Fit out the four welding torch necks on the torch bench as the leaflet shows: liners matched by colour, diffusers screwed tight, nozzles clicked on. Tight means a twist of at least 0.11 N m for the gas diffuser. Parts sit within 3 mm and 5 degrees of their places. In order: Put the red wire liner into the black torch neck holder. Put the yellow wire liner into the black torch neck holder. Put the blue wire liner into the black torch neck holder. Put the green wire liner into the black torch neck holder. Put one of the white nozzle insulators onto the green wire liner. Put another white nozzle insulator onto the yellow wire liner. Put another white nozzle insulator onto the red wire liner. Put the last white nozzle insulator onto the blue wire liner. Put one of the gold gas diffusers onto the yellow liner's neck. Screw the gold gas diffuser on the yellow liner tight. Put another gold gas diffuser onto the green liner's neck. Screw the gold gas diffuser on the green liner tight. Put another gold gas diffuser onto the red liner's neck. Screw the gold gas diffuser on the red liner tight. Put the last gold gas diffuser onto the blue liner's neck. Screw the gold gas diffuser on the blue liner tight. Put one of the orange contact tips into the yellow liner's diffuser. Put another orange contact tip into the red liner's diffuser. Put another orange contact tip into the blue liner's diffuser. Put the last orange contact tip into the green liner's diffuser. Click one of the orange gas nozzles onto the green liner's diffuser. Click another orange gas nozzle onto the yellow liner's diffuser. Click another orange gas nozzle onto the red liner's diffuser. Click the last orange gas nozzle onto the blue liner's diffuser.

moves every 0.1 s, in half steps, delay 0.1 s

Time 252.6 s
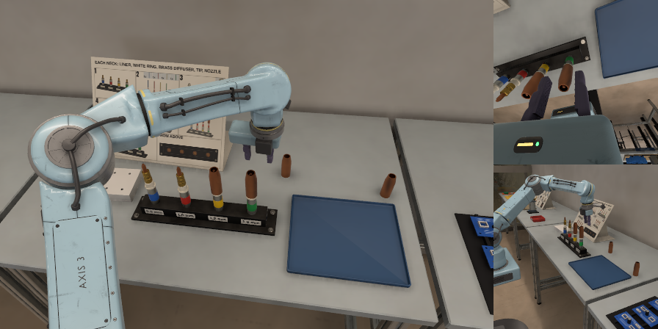C544 R510630387503599514597500475039e439579337

R605518513511510496500
R602520512511510496500
R602522512511510496500
R603524513511510494500
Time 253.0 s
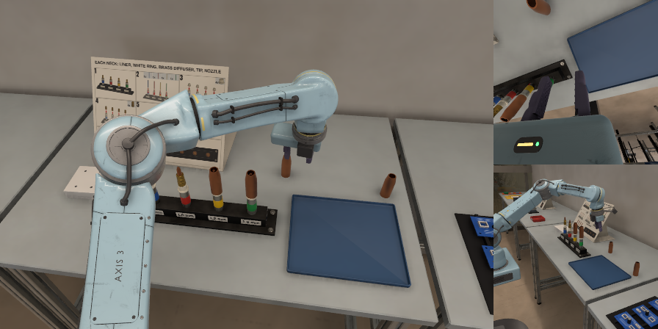C544 R532634390507597522595500468039e456584342

R603524513511508494500e578542513
R600524512513508496500e581544510
R604528511513510496500
R600530512511510494500
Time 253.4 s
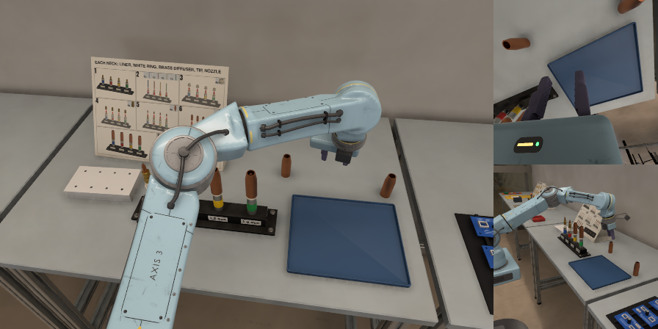C544 R555639392512595529592500461039e474593345

R600532512511510494500
R598532513513510494500
R596536511513510494500
R588540512512510492500
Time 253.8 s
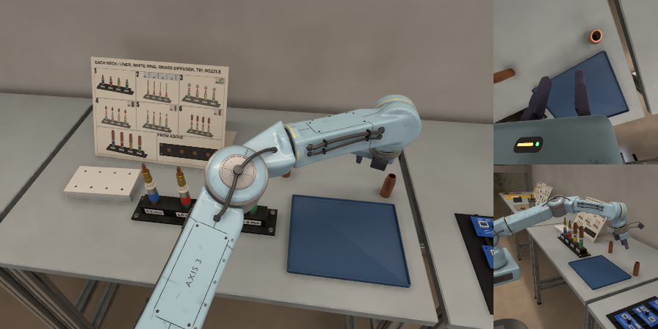C544 R577645395518592535589500454039e494603343

R570540509512510492500
R549534508511508494500
R525522507507506496500
R509510503
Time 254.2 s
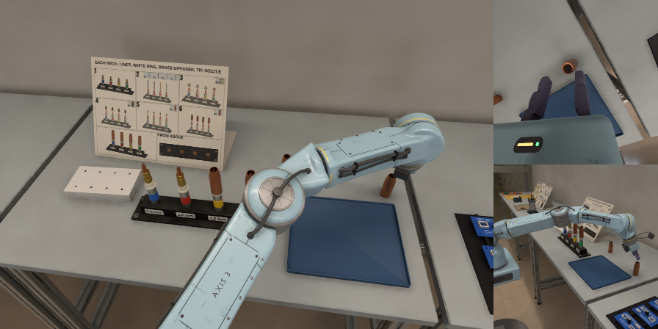C544 R592653397525588541585500448039e507612340

hold
hold
R497516505
R494532506
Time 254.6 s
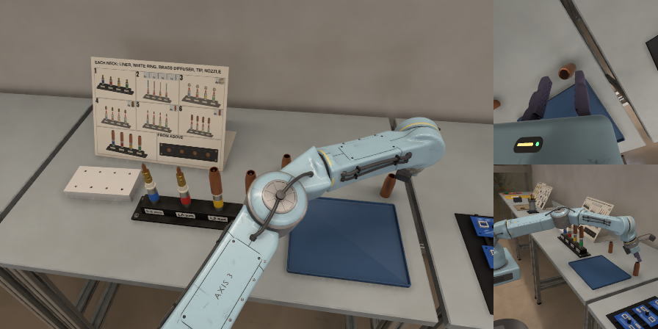C544 R594654397526587542585500447039e507613340

R495544506e493526511
R497548503e493528511
R498552501e495526510
R496548501e494522508
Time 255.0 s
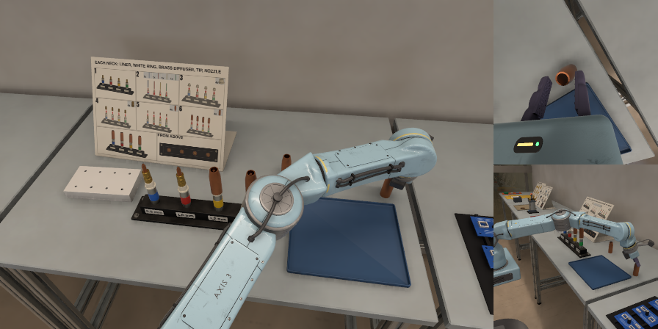C544 R593663398526587541585500447039e506618342

R496538501e498518507
R497526503e499514504
R498512501
hold
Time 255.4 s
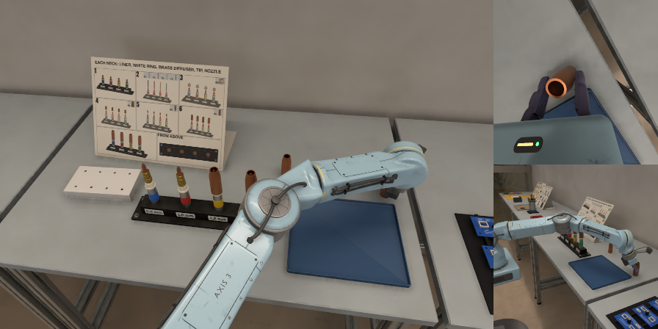C544 R592671399526587542585500447039e505622343

hold
R500500500500500500461
hold
hold
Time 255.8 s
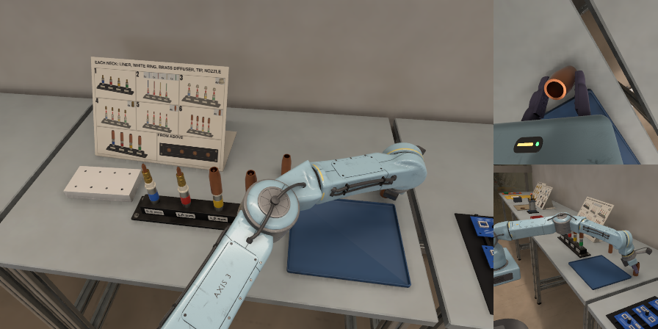C544 R592672399526587542585500447030e505622343

hold
hold
hold
R494482500500498500500
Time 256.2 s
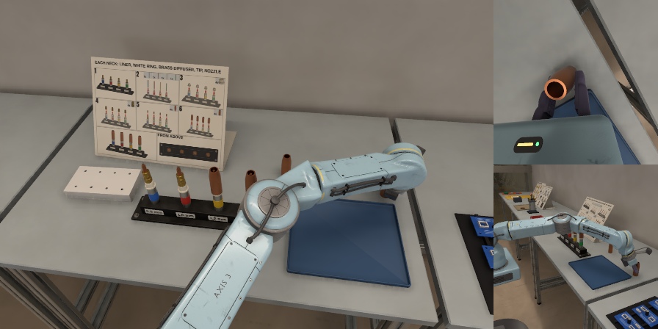C544 R592672399526587542585500447026e505622343

R483462499
R459442496500496500500
R436436495498492501500
R418436494498492501500e418436518
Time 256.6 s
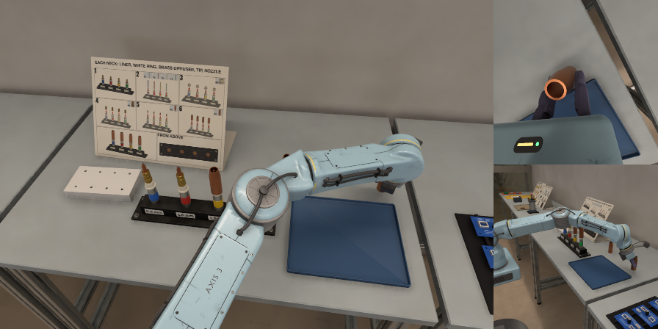C544 R586663398525587542586500449026e500616344

R410442493500492500500e408436515
R407450492500494500500e406440509
R405452490498494501500e408442502
R401454492498494501500e406444496
